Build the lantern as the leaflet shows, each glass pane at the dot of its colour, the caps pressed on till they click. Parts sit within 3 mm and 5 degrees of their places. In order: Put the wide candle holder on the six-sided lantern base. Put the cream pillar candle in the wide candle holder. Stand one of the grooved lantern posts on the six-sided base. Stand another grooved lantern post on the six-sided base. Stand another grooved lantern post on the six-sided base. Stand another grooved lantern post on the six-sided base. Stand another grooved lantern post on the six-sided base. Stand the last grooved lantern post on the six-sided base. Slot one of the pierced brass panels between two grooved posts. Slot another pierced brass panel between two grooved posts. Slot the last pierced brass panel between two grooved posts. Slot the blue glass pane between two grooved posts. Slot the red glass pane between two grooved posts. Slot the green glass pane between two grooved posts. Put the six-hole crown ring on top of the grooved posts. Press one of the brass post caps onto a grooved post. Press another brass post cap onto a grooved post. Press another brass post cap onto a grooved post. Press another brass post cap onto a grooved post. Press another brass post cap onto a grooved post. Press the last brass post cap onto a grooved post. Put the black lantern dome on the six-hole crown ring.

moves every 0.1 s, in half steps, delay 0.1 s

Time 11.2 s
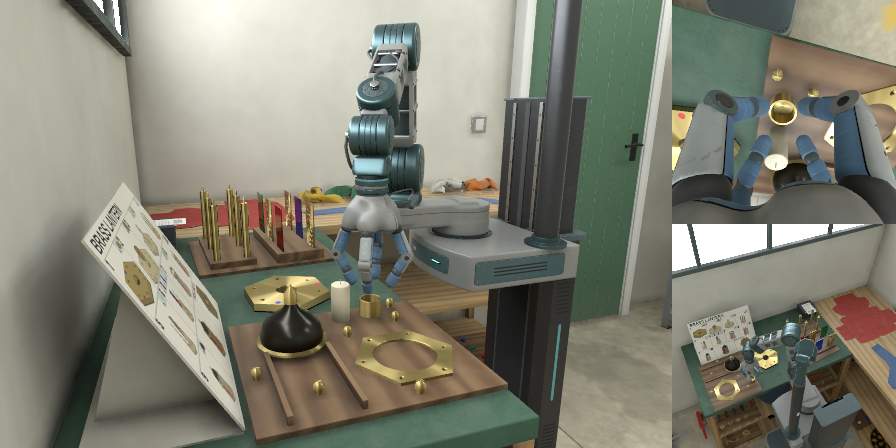C515 R516580461500600500476500403053t500464658i536500658m500536658r464500658e533473517

R499510502
R497522501502502501500
R497534501
R498540499
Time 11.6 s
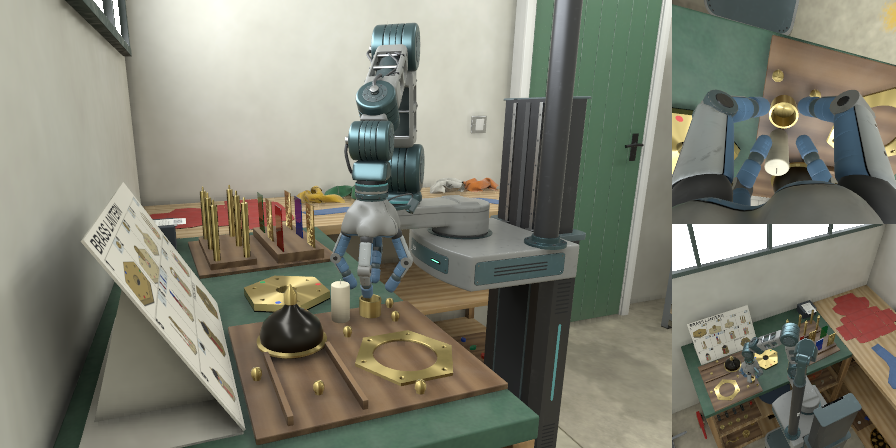C515 R515585461500600500475500403053t500464658i536500658m500536658r464500658e532473514

R500536500
R500526500
hold
R499504502
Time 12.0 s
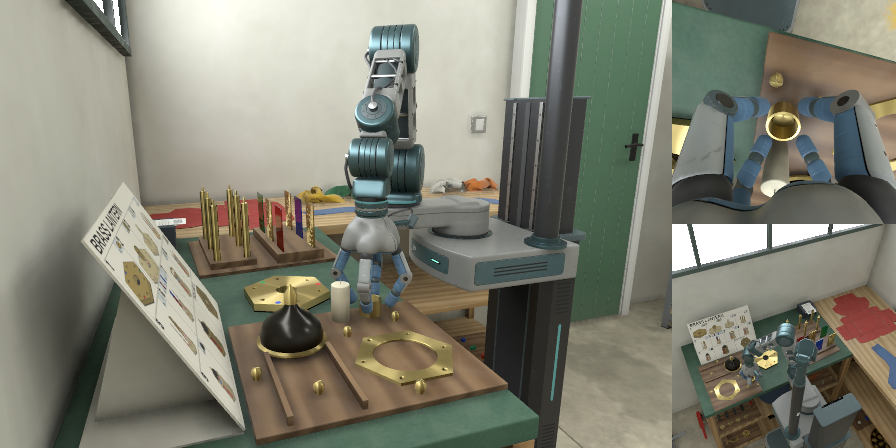C515 R515590461500600501475500403053t500464658i536500658m500536658r464500658e531475510

hold
Rt500510500i494500500m500494500r506500500
hold
Rt500505500i494500500m500494500r506500500
